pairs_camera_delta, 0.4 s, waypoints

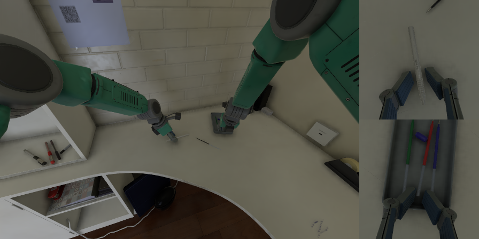R 230 51 695, 7 43 90, 99 10 -12, 14. L -29 88 659, 42 58 70, 40 57 -72, 22. Base. Camera 498, 0 -78 -63

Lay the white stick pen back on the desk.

R: position x=+6 y=-36 z=-37 grip=+40 | L: position x=-3 y=-35 z=-38 rotation rx=+0.1 ry=+0.0 rz=+0.0 grip=+40
